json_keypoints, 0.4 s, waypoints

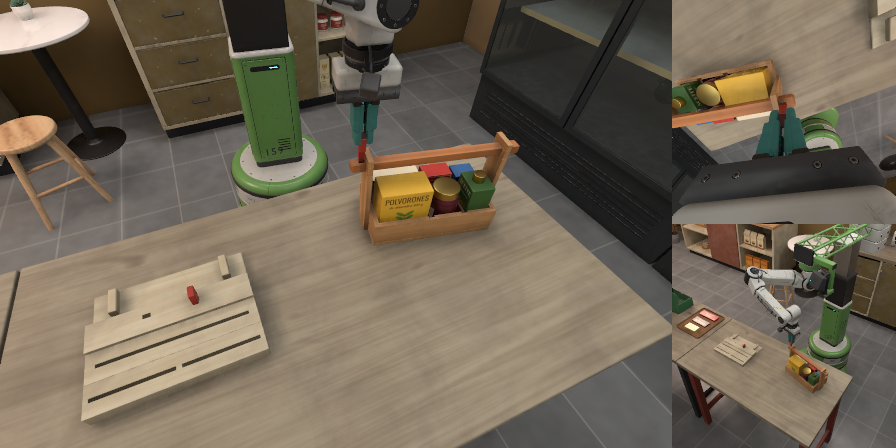R 623 126 224, 0 0 -100, -7 -100 0, 9. Base. Camera 1107 -31 571, -64 15 -75, 23 97 -1
{"arm": {"points": [623.8, 126.2, 344.3, 624.3, 140.3, 224.2, 622.4, 111.1, 224.4]}, "base": [0.0, 0.0, 0.000]}

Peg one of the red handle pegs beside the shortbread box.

{"arm": {"points": [625.0, 127.7, 331.5, 624.7, 137.6, 211.4, 623.4, 117.4, 211.5]}}
